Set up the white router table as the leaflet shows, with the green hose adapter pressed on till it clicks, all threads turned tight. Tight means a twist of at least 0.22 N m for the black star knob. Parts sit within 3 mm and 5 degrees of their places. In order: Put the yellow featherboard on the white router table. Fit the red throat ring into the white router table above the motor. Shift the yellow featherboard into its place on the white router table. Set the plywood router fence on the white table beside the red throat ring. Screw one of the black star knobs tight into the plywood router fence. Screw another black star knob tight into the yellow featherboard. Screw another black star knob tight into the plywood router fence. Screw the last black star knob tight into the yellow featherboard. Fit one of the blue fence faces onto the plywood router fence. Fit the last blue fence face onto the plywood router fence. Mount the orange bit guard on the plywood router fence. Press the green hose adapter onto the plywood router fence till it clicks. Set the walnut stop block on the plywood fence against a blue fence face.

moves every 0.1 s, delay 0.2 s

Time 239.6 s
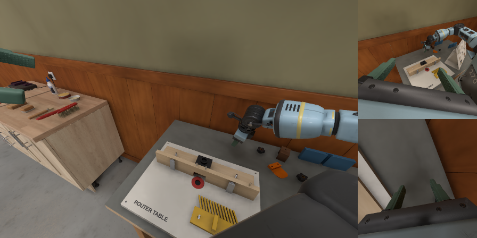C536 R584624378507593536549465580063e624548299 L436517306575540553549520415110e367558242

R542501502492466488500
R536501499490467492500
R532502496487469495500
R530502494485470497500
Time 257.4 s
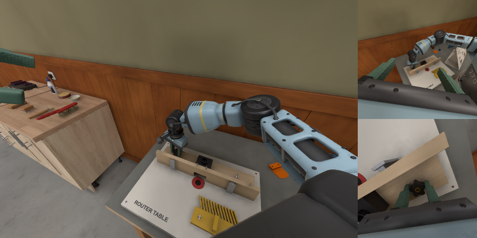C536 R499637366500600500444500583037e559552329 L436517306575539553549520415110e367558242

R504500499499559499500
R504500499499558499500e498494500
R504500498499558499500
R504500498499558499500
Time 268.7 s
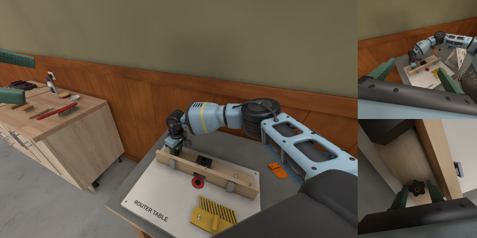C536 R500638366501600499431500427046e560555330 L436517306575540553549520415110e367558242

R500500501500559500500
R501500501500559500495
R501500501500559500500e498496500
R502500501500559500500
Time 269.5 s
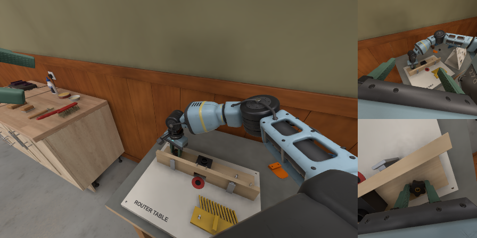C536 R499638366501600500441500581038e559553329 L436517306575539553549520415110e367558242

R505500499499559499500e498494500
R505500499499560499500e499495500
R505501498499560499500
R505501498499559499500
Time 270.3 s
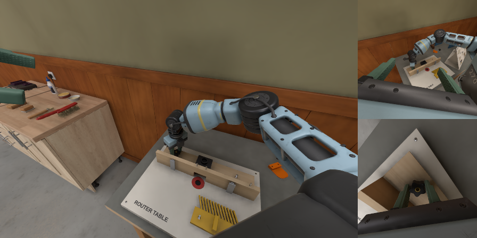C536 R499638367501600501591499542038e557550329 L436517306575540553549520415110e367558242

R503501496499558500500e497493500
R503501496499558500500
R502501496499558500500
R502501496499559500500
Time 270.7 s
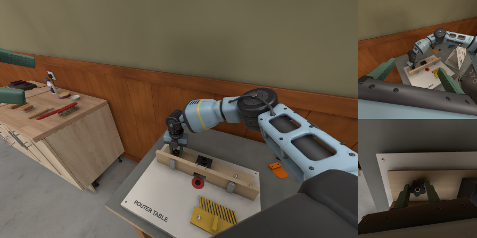C536 R499638367501600501589499455038e556548329 L436517306575540553549520415110e367558242

R501501496499559501500
R501501497499558501500
R501501498499554500500
R501501498499534500500e496494500
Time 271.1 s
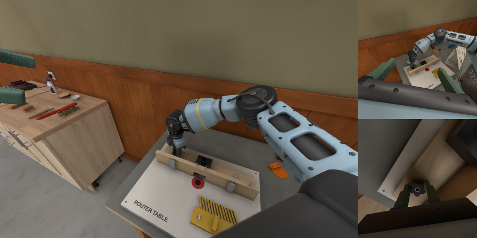C536 R500638367501600500521500402038e555546329 L436517306575540553549520415110e367558242

hold
hold
hold
R500501499499475500510
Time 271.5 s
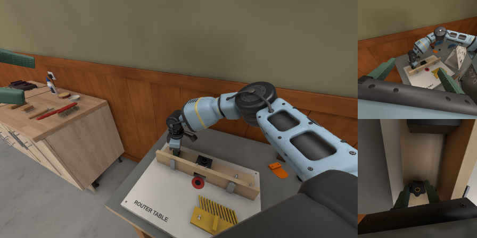C536 R500638366501600500480500402038e554544329 L436517306575540553549520415110e367558242

R500501499499451500509
R500500499500442500500
R500499500500441500500
R500500500500441500500
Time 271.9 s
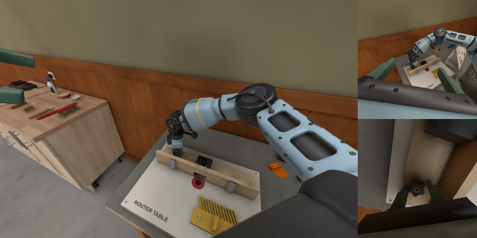C536 R500638366501600499527499404047e555546329 L436517306575540553549520415110e367558242

R500501500500441500500
R499500500500442500500
R500500500500442500500e501503500
R500500500500442500500
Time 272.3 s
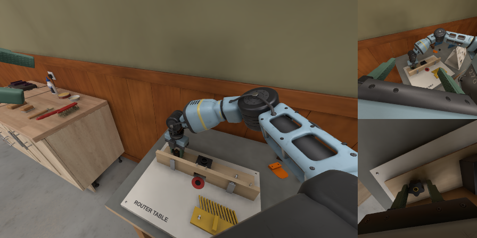C536 R500638366501600500592499461047e557549329 L436517306575540553549520415110e367558242

R500500500500441500500
R500500500499441500500
R500500501500442500500
R500500500500442501500e501502500
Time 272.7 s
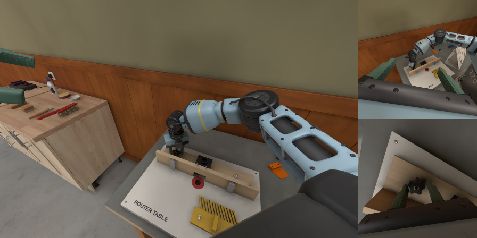C536 R500638366501600500589499546047e558551330 L436517306575540553549520415110e367558242

R500500499500441500500
R500500500500441500500
R500501500500442500500
R499500501500442500500
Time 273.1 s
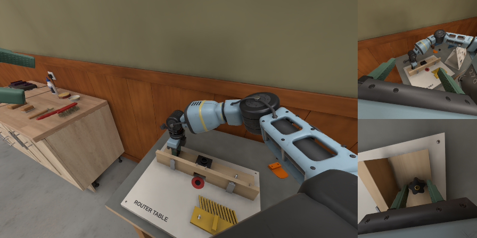C536 R500638366501600500521500598047e558552330 L436517306575539553549520415110e367558242

R500500500500441500500
R500500499500441500500e501501500
R500500500500441500500
R499500500500441500500
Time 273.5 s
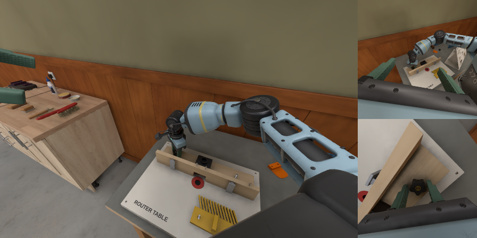C536 R500638366501600500437501578047e559553330 L436517306575540553549520415110e367558242

R500500500500442500500
R500500500500442500500
R500500500500442500500e500500500
R500500500500441500500
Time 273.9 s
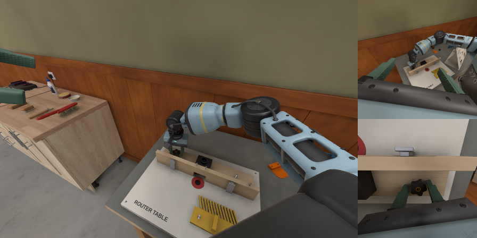C536 R500638366501600500400501501047e560555330 L436517306575540553549520415110e367558242

R500500500500445500500
R500501500500466500500
R500500500500488500500
hold
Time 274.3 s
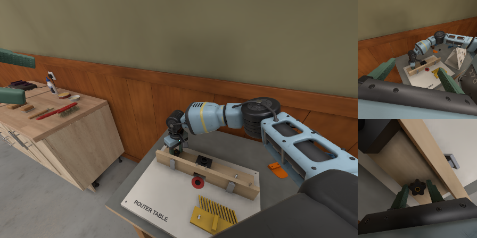C536 R500638366501600500431500428047e560555330 L436517306575540553549520415110e367558242

hold
R500500500500524500487
R500500500500547500500
R500500500500555500500e498496501
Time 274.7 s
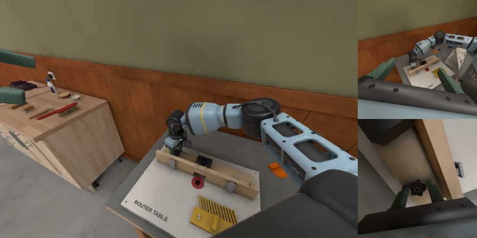C536 R500638366501600500431500428047e560555329 L436517306575540553549520415110e367558242

R500500501500556500494
R501500501500556500500
R501500501500555500500
R502500501499555500500
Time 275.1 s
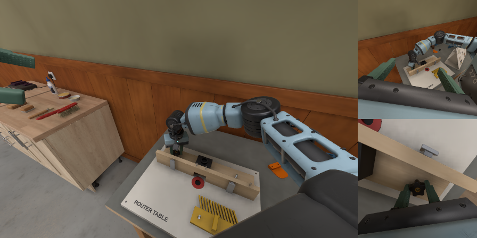C536 R499638366501600500400501502037e560554330 L436517306575540553549520415110e367558242

R503500501499556500500e498496500
R503500501500556499500
R504500501500556499500
R504500500500556499500
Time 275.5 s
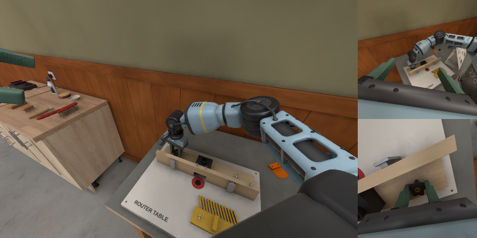C536 R499638366500600499434501575037e559553329 L436517306575539553549520415110e367558242

R504500499500556499500
R504500499499556499500
R504500498499556499500e499494501
R504500498499556499500e498494501
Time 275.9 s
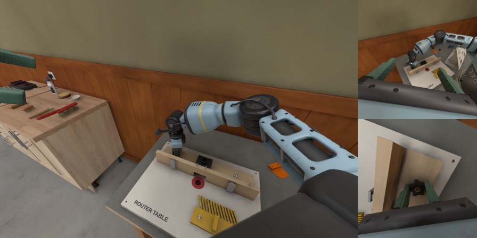C536 R499638367500600500512500599036e558553329 L436517306575540553549520415110e367558242

R504500498499556499500e499496500
R504500497499556499500e499496500
R504500497499556499500e499496500
R500499500500493500500e500501500 L501499499
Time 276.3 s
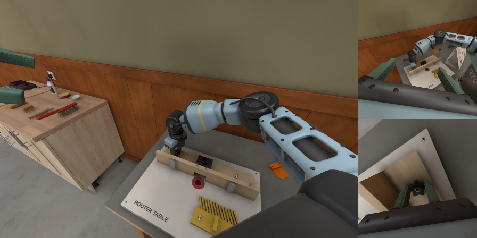C536 R499638367500600501582499558036e558550329 L436517306575539553549520415110e367558242

R499499502
hold
hold
hold
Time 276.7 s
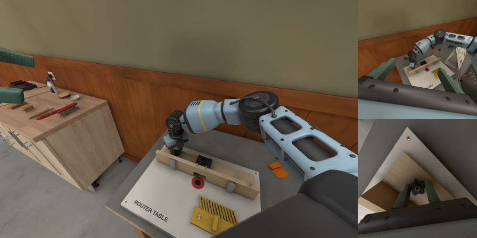C536 R499638367500600500584499554036e557550330 L436516306575540553549520415110e367558242

R501500500500514500500
R502500499499526500500
R502500499499522500500
hold
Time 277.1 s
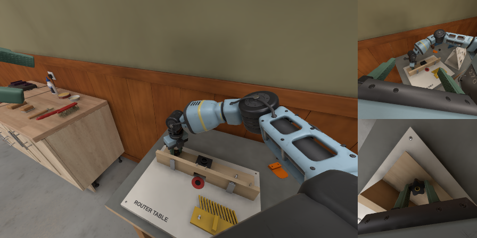C536 R499638366501600500590499544037e558550330 L436516306575540553549520415110e367558242

hold
hold
R501500501500502500517
hold
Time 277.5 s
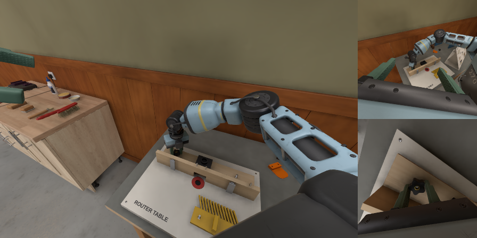C536 R499638366501600500594500533037e558550330 L436516306575539553549520415110e367558242

hold
hold
R500492499
R500479499
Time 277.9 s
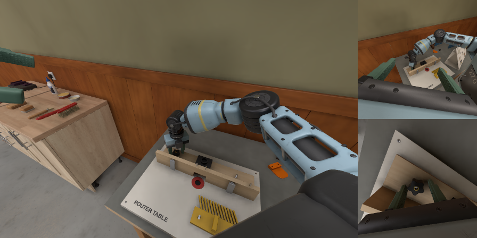C536 R500638366501600500595500531054e558550330 L436516306575540553549520415110e367558242

R500464500
R501454500
R501448500
R501446500500500499500e505469496
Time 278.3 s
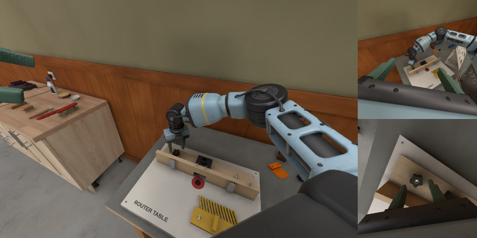C536 R500624366500600500595500531054e561542329 L436516306575539553549520415110e367558242

R500445500
R500444500
R500444500
R500446500
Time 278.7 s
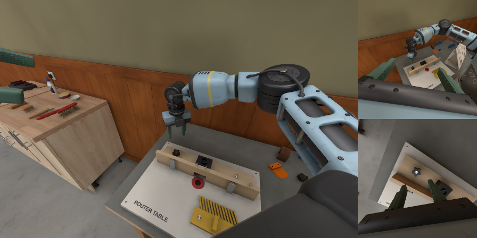C536 R500599366500600500595499531054e563529327 L436516305575540553549520415110e367558242

R500446500
R500445500
R500447500
R500451500e492478491
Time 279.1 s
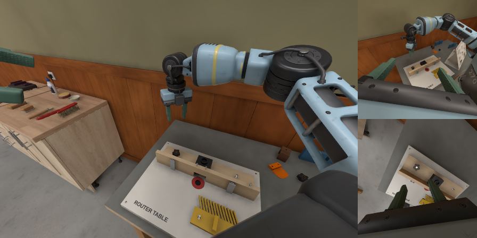C536 R500575366500600500595500531054e563520324 L437516305575540553549520415110e367558242

R500460500
R500472500
R500484500
R500493500
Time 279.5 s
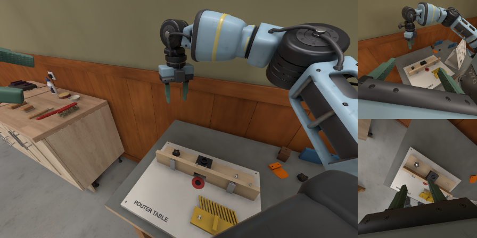C536 R500557366500600500595500531054e560512321 L437516305575540553549520415110e367558242

L500500500
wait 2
B500500498
B499499492
B499497483
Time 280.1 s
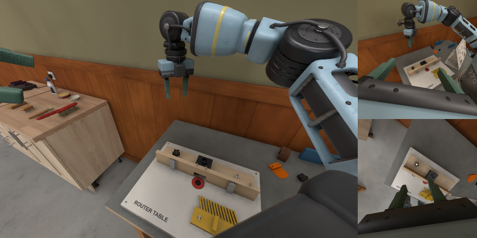C536 R500555366500600499595500531054e560512320 L437516305575540553549520415110e367558242

B498496473
B497495464
B496494456
B496493449
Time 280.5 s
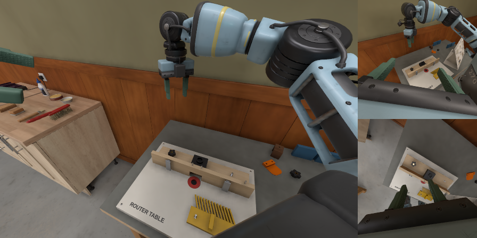C536 R500555366500600499595500531054e562512319 L437516305575540553549520415110e368558244

B495492443
B495491436
B494491430
B494490427
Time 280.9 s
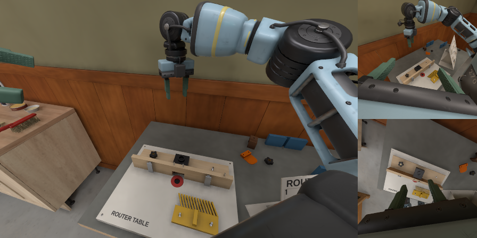C536 R500555366500600500595500531054e563512319 L437516305575539553549520415110e369558246

B493490423
B493489421
B493489419
B493489420
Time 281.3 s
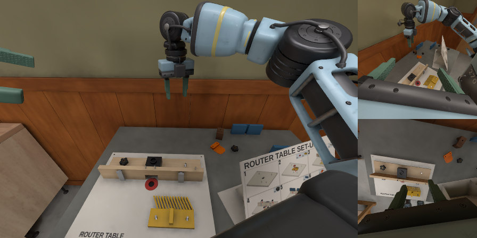C536 R500555366500600499595500531054e564512318 L437516305575540553549520415110e369558246

B493490421
B494490423
B494490426
B494490430
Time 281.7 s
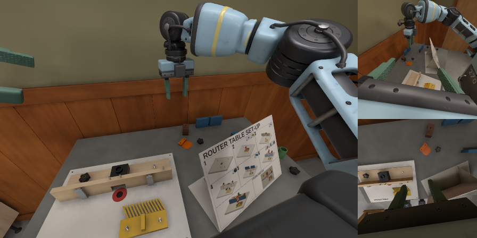C536 R500555366500600499595500531054e563512318 L437516305575540553549520415110e368558246

R500500500 B494491434
B495492440
B496493448
B497494455
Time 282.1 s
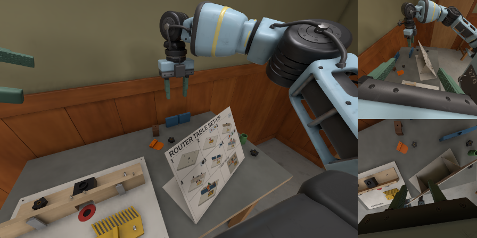C536 R500555366500600499595500531054e562512319 L437516305575540553549520415110e368558245

B497495463
B498496471
B498497480
B499498489
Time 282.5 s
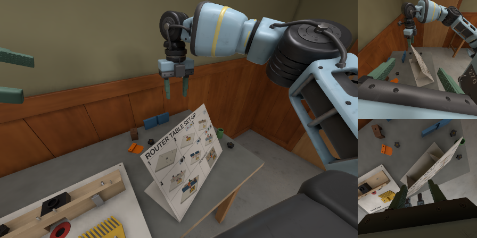C536 R500555366500600499595500531054e561512320 L437516305575540553549520415110e368558243

hold
hold
hold
hold
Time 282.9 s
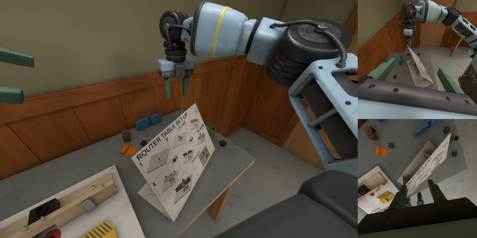C536 R500555366500600500595500531054e559512320 L437516305575540553549520415110e367558242

hold
R512504506505507503500
R525509513511514507500
R538511518515520509500
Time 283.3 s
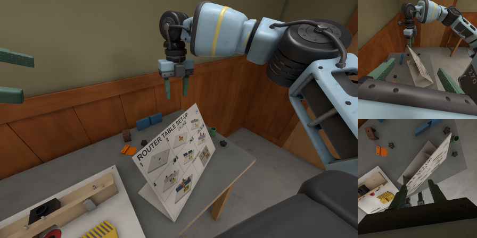C536 R500555366500600501595500530054e563511320 L437516305575540553549520415110e367558242

R546512521517525510503
R549510522515527510500
R550507522511527508500
R552505521506528507500e535506487
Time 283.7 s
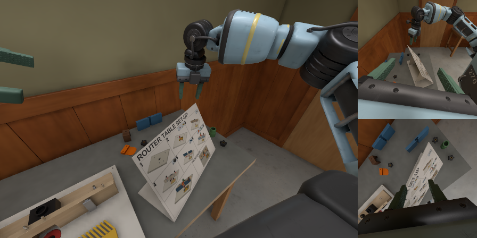C536 R517561374491596525600509498057e587514316 L436516305575539553549520415110e367558242

R552505520501528506504
R549512518498526505500
R545524516496524504500
R537537512493519503500
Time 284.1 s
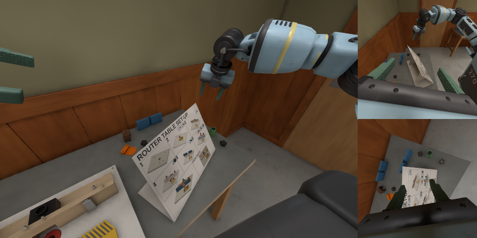C536 R540563383495594535589520459061e600518312 L436516305575539553549520415110e367558242

R528545509492514502500
R521550507492512501500e500518507
R518552505491510501500e496516508
R517552504491509501500
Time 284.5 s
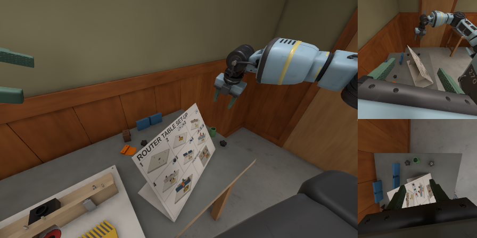C536 R556581387500597526573518435061e603526313 L437516305575540553549520415110e367558242

R517552504491510501500
R517553505491510501500
R517551505491509501500
R515548504492508501500
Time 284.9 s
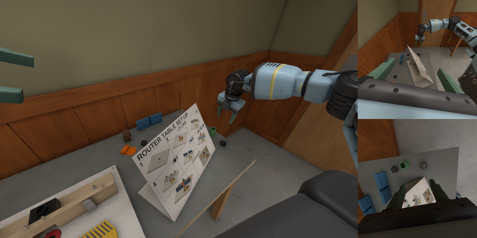C536 R563604389501599512562509422061e599535318 L436516305575540553549520415110e367558242

R513544503494508501500
R508533502496505501500
R504522501
R501511501
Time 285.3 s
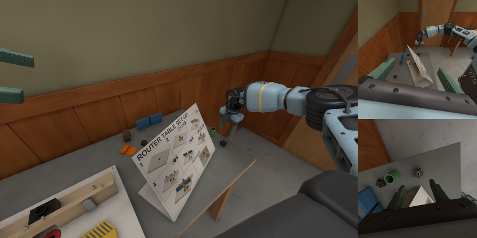C536 R570624390500600501552500415061e594546322 L437516305575540553549520415110e367558242

hold
hold
hold
R499513499500501500500
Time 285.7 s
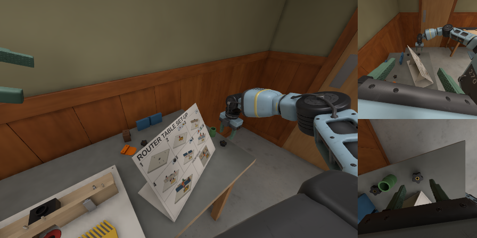C536 R571628390500600500552500414061e593547322 L436516305575540553549520415110e367558242

R498526499500502500500
R498531499
R499529500500501500500e490513504
R499525500
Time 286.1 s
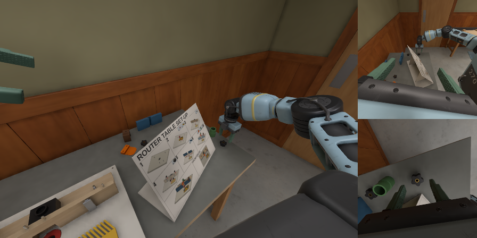C536 R570637390500600500550500414061e591552323 L436516305575540553549520415110e367558242

R500519500
R500511500
hold
hold
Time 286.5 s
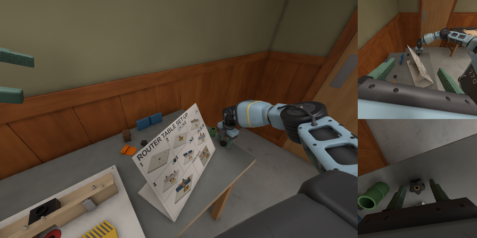C536 R570645390500600500550500413061e588556324 L437516305575540553549520415110e367558242

R500500500500500500465
hold
hold
hold
hold
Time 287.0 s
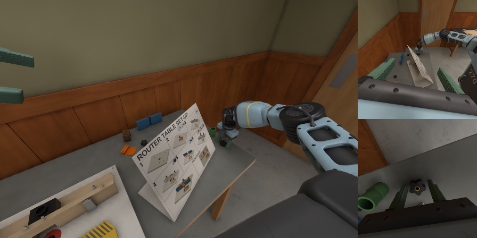C536 R570646390500600500550500413038e588556324 L437516305575540553549520415110e367558242

hold
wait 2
R499485498500499500500
R498469495501496500500
R492457488503487498500
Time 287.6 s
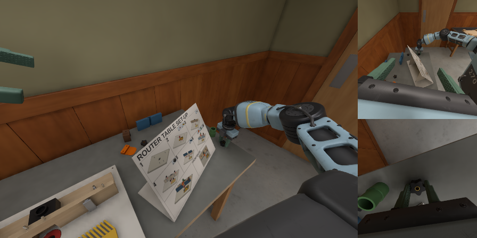C536 R570644389500600500550500414036e589555324 L437516305575540553549520415110e367558242

R487454479504479497500e528473486
R483452475505474496500
R483453475506471496500
R482454474506469496500
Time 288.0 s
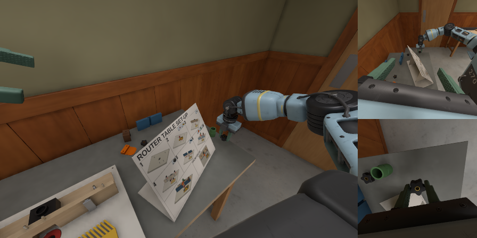C536 R564624383503600507572503431036e601543318 L436516306575539553549520415110e367558242

R482454474505470496500
R481453473505470496500
R480453473506469496500
R480453474506469495500
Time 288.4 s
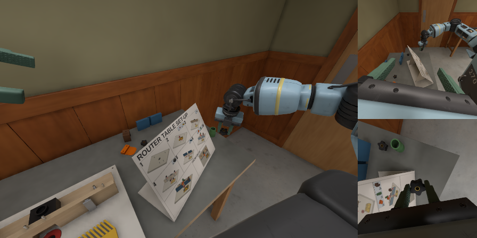C536 R556603372503598517596502471036e609534311 L436517306575539553549520415110e367558242

R480454474506469495500e506483490
R480457473505469495500e506483490
R479460471505468495500e503485492
R477468471504467494500
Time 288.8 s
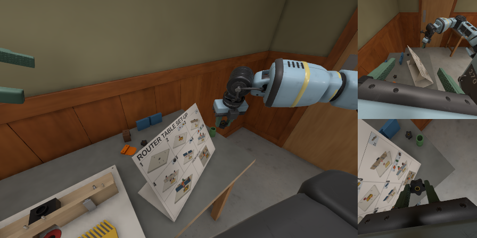C536 R547583360499596528598495518036e613527306 L436516305575540553549520415110e367558242

R477476471503466493500
R478484472503466493500
R479489473503465493500
R479494474502465492500e493491502
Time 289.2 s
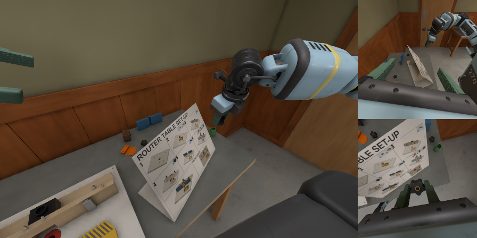C536 R536571347493595531575484564036e612523305 L437516305575540553549520415110e367558242

R480497474502465492500e490491503
R480499475502466492500e490492504
R480500475502466492500e489493505
R480500476503465492500e486493506
